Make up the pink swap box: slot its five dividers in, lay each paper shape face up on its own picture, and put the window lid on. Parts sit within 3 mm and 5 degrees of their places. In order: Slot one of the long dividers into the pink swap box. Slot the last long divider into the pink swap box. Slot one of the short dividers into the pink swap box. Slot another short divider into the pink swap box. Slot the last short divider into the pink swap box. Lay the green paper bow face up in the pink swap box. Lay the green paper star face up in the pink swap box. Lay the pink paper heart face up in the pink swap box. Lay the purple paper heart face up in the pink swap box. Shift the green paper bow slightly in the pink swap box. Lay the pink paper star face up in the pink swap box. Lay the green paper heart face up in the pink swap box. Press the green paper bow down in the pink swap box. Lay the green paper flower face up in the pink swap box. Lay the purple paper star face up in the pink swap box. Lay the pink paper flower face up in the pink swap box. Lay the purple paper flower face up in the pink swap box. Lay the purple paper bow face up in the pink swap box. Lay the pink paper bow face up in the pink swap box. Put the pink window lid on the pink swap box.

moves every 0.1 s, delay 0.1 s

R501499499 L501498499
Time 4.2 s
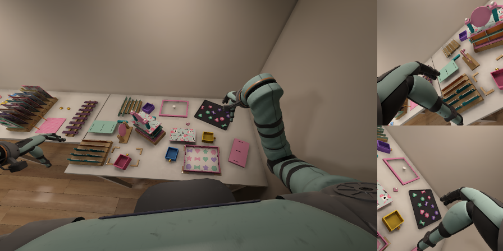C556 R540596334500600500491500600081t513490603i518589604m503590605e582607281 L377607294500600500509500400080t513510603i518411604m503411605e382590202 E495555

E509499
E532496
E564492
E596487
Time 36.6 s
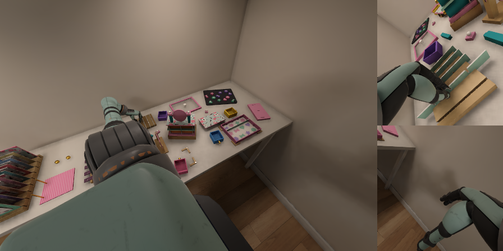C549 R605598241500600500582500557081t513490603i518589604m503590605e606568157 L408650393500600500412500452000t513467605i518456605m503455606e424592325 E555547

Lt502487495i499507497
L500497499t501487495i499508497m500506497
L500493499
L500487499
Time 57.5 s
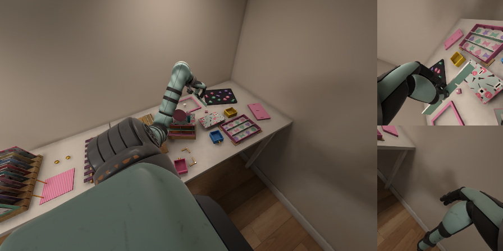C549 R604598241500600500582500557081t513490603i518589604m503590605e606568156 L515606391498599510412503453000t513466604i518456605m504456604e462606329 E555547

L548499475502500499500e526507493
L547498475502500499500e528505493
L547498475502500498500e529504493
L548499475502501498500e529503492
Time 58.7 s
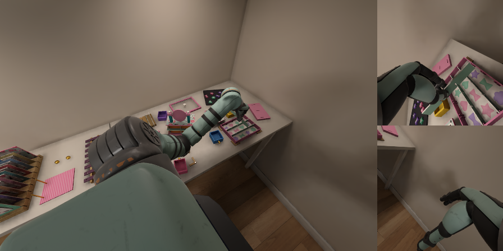C549 R604598241500600500582500557081t513490603i518589604m503590605e606568156 L562624369500599517412508453000t513466604i518456605m504456604e484612319 E555547

L499542499
L498531499
L498518500
L499508500
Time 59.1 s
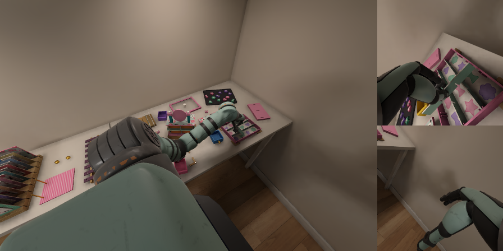C549 R604598241500600500582500557081t513490603i518589604m503590605e606568156 L562640368501599516412508453000t513466604i518456605m504456604e479615315 E555547

hold
hold
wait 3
L498498500
hold
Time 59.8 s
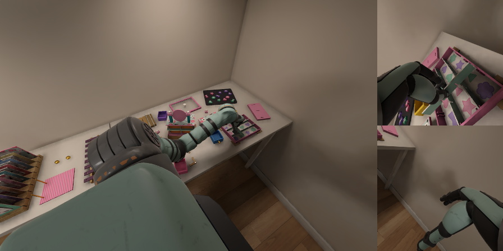C549 R604598241500600500582500557081t513490603i518589604m503590605e606568156 L562642369501599516412509453000t513466604i518456605m504456604e479615315 E555547

hold
hold
L500500500
L500502501499501500500
L500503500498502500500
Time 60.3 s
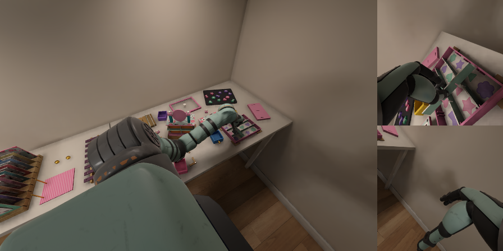C549 R604598241500600500582500557081t513490603i518589604m503590605e606568157 L562642369501599516412509454000t513466604i518456605m504456604e479615315 E555547

L499503500
L499503499
L499502499
L500501499
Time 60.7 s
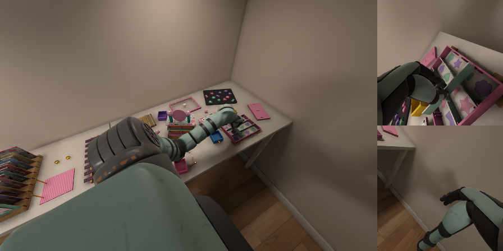C549 R604598241500600500582500557081t513490603i518589604m503590605e606568156 L562644369501599515411508455000t513466604i518456605m504456604e479615315 E555547

L500501499499500499500
L499502499498500499500
L499502500497500499500
L499503500497500498500
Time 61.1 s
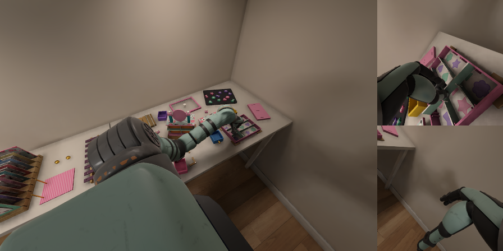C549 R604598241500600500582500557081t513490603i518589604m503590605e606568157 L562646369502599512411508455000t513466604i518456605m504456604e478615315 E555547

L498504500498500498500
L498504500
L499504500t502488496i499507498m500506497
L500504500
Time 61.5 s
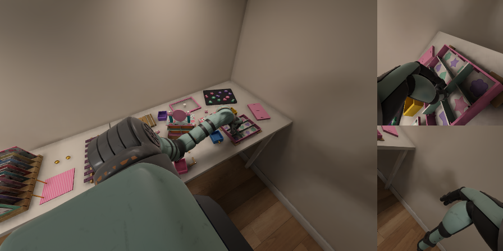C549 R604598241500600500582500557081t513490603i518589604m503590605e606568156 L562648369504599510411508454000t513466604i518456605m504456604e478615315 E555547

L500504500
L499504499
L499503499
L499501500
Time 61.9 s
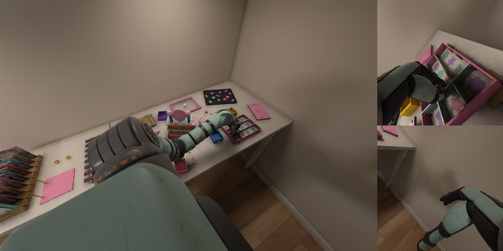C549 R604598241500600500582500557081t513490603i518589604m503590605e606568156 L562650369504599510411508455000t513466604i518456606m504456604e478615315 E555547

hold
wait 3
L499500499
hold
hold
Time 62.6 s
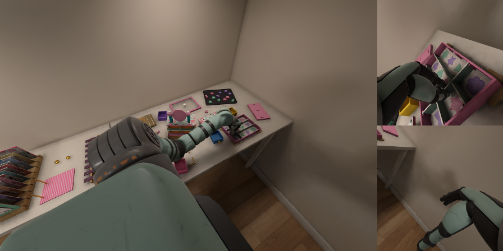C549 R604598241500600500582500557081t513490603i518589604m503590605e606568157 L562651369504599510411508455000t513467604i518456606m504455604e478615315 E555547

Lt501492497i499505498m500504498
Lt500498499i500502499m500501499
Lt500501500i500499500m500499500
Lt500501500i500499500m500499500
Lt500502500i500498500m500498500
L499499500t500502500i500497500m500497500
Lt500506500i500493500m500494500
Lt500504500
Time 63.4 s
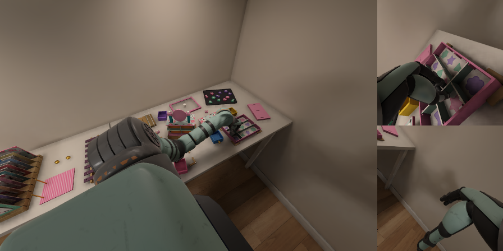C549 R604598241500600500582500557081t513490603i518589604m503590605e606568156 L562651369504599510411508454004t512469604i518453606m504452604e478615315 E555547

Lt500503500
Li500499500m500499501
L500496499
L500489500499500500500t500501500
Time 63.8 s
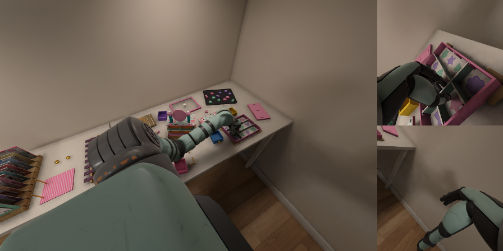C549 R604598241500600500582500557081t513490603i518589604m503590605e606568156 L562651369504599510411508454012t512473604i518448606m504448605e478615315 E555547

L499480500499500501500i499500500
L499467499499500502500
L500456500499500502500
L500452500499500502500
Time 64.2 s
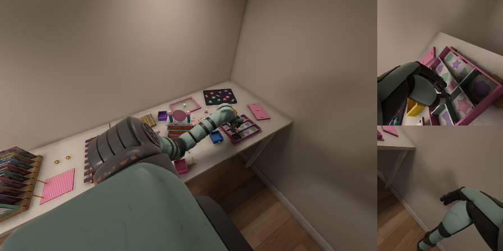C549 R604598241500600500582500557081t513490603i518589604m503590605e606568156 L562643369502600509411506454013t512473604i518448606m504448605e479614317 E555547

L499450500499500502500
L497450501499500502500e517489511
L494452502499500502500
L486457506499500502500
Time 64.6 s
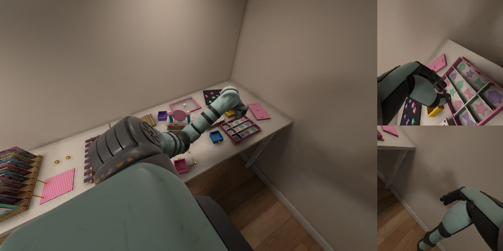C549 R604598241500600500582500557081t513490603i518589604m503590605e606568156 L561621369500600507411503454013t512474604i517448606m504448605e484610322 E555547

L477465511499500502500
L466480516499500501500
L457492520
L453497522499500500500
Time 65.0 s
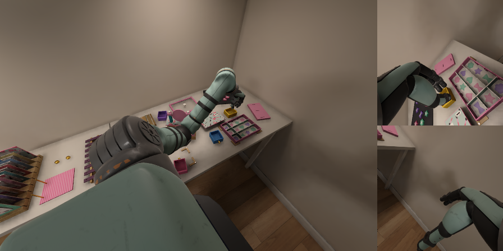C549 R604598241500600500582500557081t513490603i518589604m503590605e605568156 L551607374498600506411501454013t512474604i517448606m504448605e483606327 E555547

L452498523e473499505
L451499523499499500500e473499504
L451499522e473497505
L451499523e474496505
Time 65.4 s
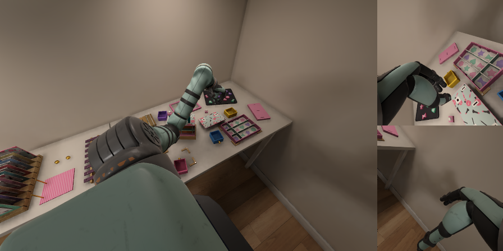C549 R604598241500600500582500557081t513490603i518589604m503590605e606568156 L528607385498600505411501454013t512474604i517448606m504448605e468605330 E555547

L451499523e475494505
L451499522499500500500e477493504
L451498521e479492504
L451498517500499500500e478492503
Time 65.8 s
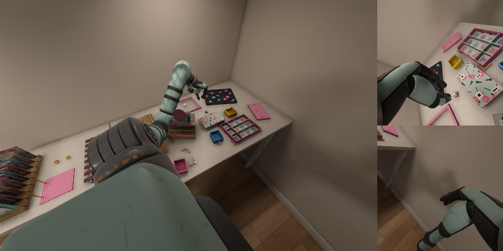C549 R604598241500600500582500557081t513490603i518589604m503590605e606568156 L509607395499600504411500454013t512474604i517448606m504448605e459603332 E555547

L450498513500499500500e477493501
L449498507e475495498
L448498502e474496495
L447499498499499500500e473496493
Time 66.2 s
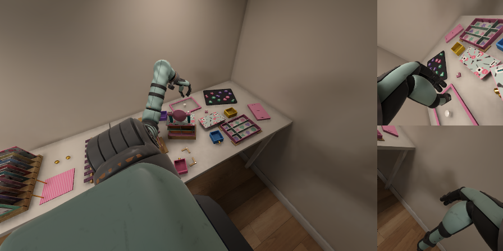C549 R605598241500600500582500557081t513490603i518589604m503590605e606568156 L487607401499600503412501453013t512474604i517448606m504448605e449600332 E555547

L446498495e473495492
L446498494e474494491
L447498495e476493492
L447499495499500501500e477492493
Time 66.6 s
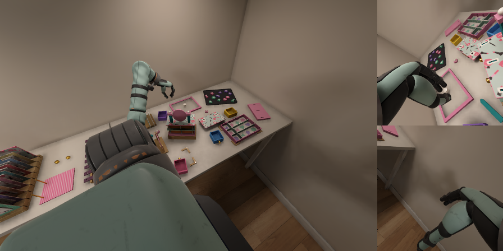C549 R605598241500600500582500557081t513490603i518589604m503590605e606568156 L463607400500600502412501453013t512474604i517448606m504448605e437598328 E555547

L447499495e478490494
L447498495499500500500e480488495
L449499495e483488496
L455505495e488492497
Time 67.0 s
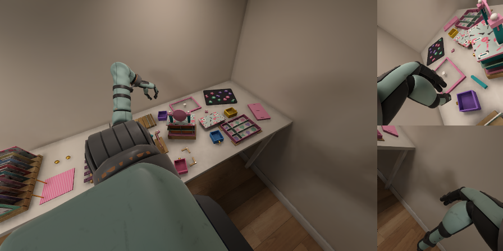C549 R605598241500600500582500557081t513490603i518589604m503590605e606568156 L439607398500600501412501453013t512474604i517448606m504448605e427594325 E555547

L463513496500499501500
L475527497
L485538497
L494544498
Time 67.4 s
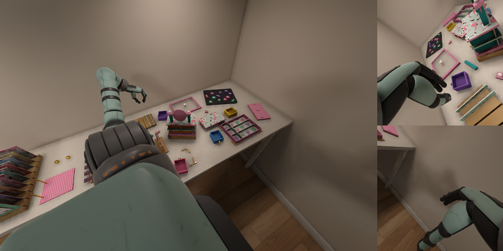C549 R605598241500600500582500557081t513490603i518589604m503590605e606568157 L423614397500600501412501452013t512474604i517448606m504448605e424592324 E555547

L499546499
L500544499
L501539499500500500500
L500528498e509504502
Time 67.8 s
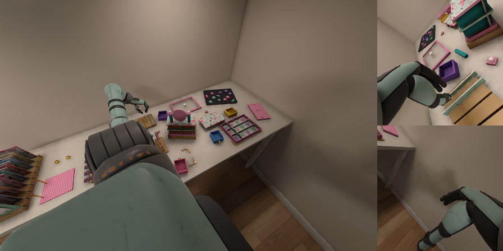C549 R605598241500600500582500557081t513490603i518589604m503590605e606568156 L421637397500600500412500452013t512474604i517448606m504448605e429598323 E555547

L500516498
L500506499
L500500499
hold
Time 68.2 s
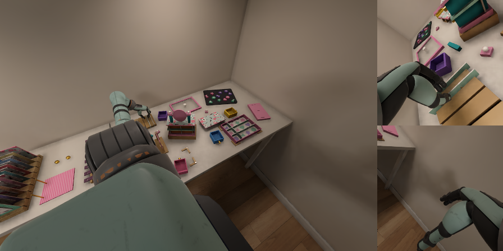C549 R605598241500600500582500557081t513490603i518589604m503590605e606568156 L421644397500600500412500452013t512474604i517448606m504448605e431599324 E555547

hold
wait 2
L500497498
hold
hold
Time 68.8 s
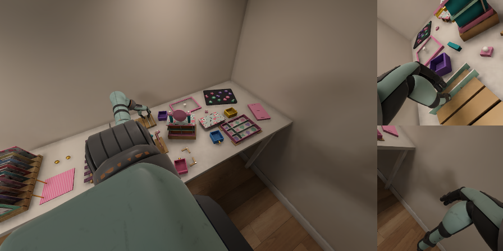C549 R605598241500600500582500557081t513490603i518589604m503590605e606568156 L421644397500600500412500452013t512474604i517448606m504448605e431599324 E555547

hold
L500500499
L501503499
L501507499
L501510499
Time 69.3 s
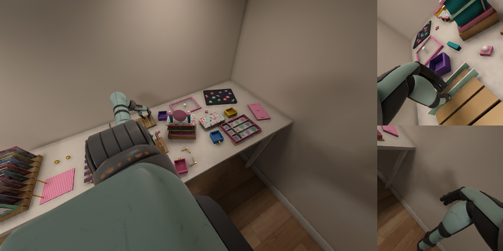C549 R605598241500600500582500557081t513490603i518589604m503590605e606568157 L421646397500600500412500452013t512474604i517448606m504448605e431599324 E555547

L501508500
L500505500500499500500
L500502499
hold
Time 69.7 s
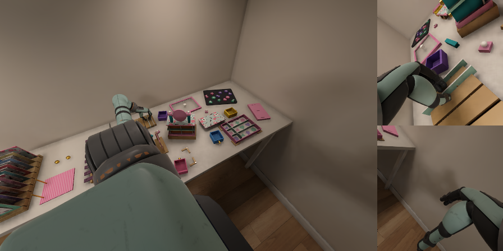C549 R605598241500600500582500557081t513490603i518589604m503590605e606568157 L422649397500600500412500452013t512474604i517448606m504449605e432599324 E555547

Lm499499500
Lt500498500i500504499m500502500
Lt500496500i500506499m500504500
Li500506500
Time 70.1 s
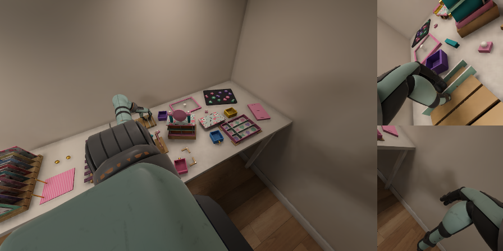C549 R605598241500600500582500557081t513490603i518589604m503590605e606568157 L422649397500600501412501452010t513473604i517450605m504450605e432599324 E555547

Lt500496500i500504500m500504500
Lt500496500i500505500m500504500
Lt500496500i500505500m500504500
L499498499t500496500m500504500
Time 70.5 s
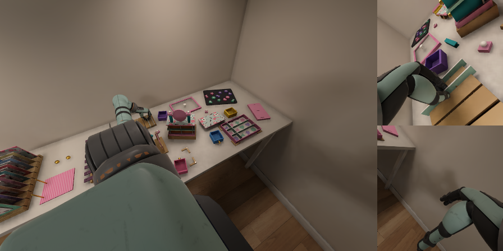C549 R605598241500600500582500557081t513490603i518589604m503590605e606568157 L422649397500600500412500452001t513468604i517455606m504455605e432599324 E555547

L499493499t500496498i500503498m500500499
L500488499t501491497i500506497m500501499
L500481499t502487495i499508496m500503498
L500476498
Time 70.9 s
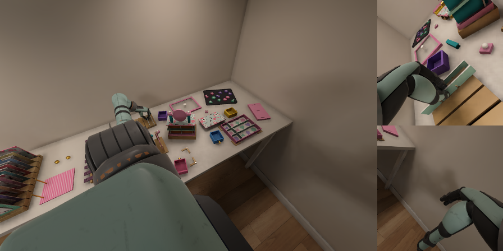C549 R605598241500600500582500557081t513490603i518589604m503590605e606568156 L422645397500600500412500452000t513467604i518457605m503455605e431599324 E555547

L500479498t501488495i499509496m500505498
L500485499
L500492499
hold
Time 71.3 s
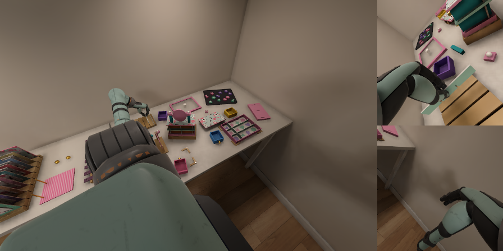C549 R605598241500600500582500557081t513490603i518589604m503590605e606568157 L422639397500600500413500452000t512467604i517457605m503456605e430599323 E555547

L499498499
hold
L500496499
L500489498
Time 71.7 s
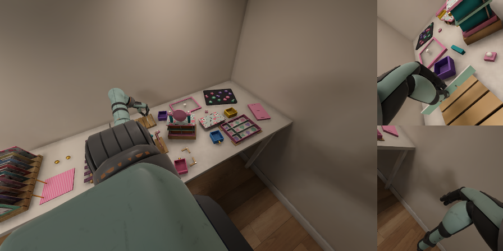C549 R605598241500600500582500557081t513490603i518589604m503590605e606568156 L422639397500600500413500452000t512467604i517457605m503456605e430599323 E555547

L500480498
L500467499
L500455499e493491504
L503451499
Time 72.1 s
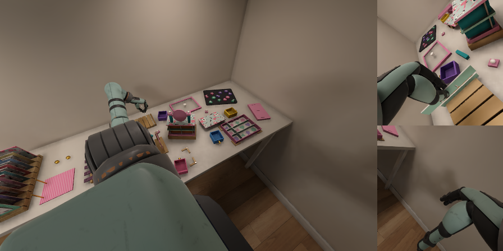C549 R605598241500600500582500557081t513490603i518589604m503590605e606568156 L422628397500600500413500452000t512467604i517457605m503456605e428597323 E555547

L508451499
L518458500
L528468501500500500500
L539482502501500500500e509505503
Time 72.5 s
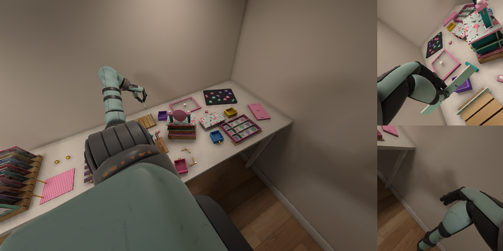C549 R605598241500600500582500557081t513490603i518589604m503590605e606568157 L428609397499600500413499451000t512467604i517457605m503456605e425593324 E555547

L548493502e518512504
L553497503501501500500e521513504
L555499503e522511505
L555499502501500499500e523510506
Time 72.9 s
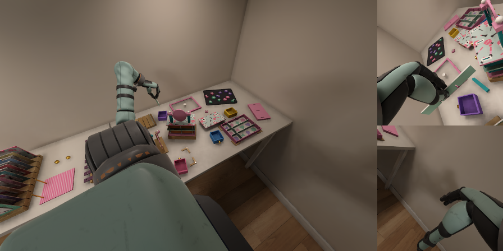C549 R605598241500600500582500557081t513490603i518589604m503590605e606568156 L449606399498600502412499452000t512467604i517457605m503456605e430596326 E555547

L554498502501500499500e525509507
L554498503501500500500e527507509
L555498503501500500500e529506509
L554498501e529505507
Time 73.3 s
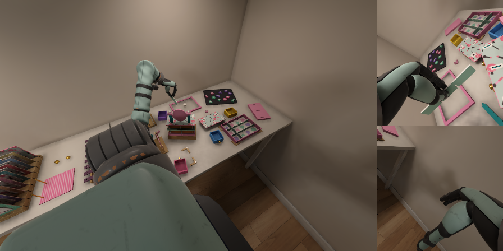C549 R605598241500600500582500557081t513490603i518589604m503590605e606568157 L473606401498600502412499452000t512467604i517457605m503456605e441599329 E555547

L553498499502500499500e529505505
L553498495e529505503
L552498490502500499500e528506501
L551498485502500499500e527507498
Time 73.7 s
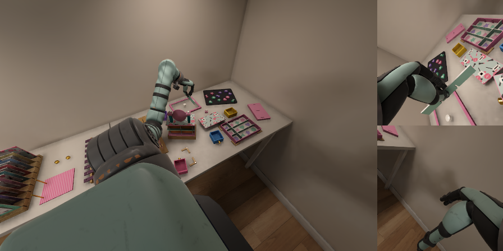C549 R605598241500600500582500557081t513490603i518589604m503590605e606568156 L500606399498600505413501452000t512467604i517457605m503456605e457602332 E555547

L551498482502500499500e527508496
L551499481502500498500e528507495
L551499481e528506495
L550498481502500498500e529504495
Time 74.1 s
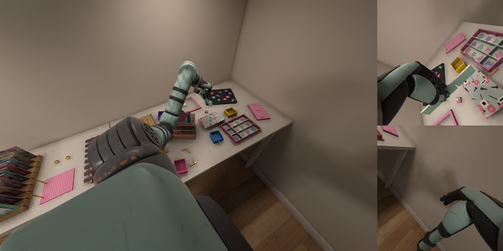C549 R604598241500600500582500557081t513490603i518589604m503590605e606568156 L521606392499600507413503451000t512467604i517457605m503456605e466605331 E555547

L550498480e530503494
L550498480502501499500e531500494
L550498481502500499500
L551498481502500498500
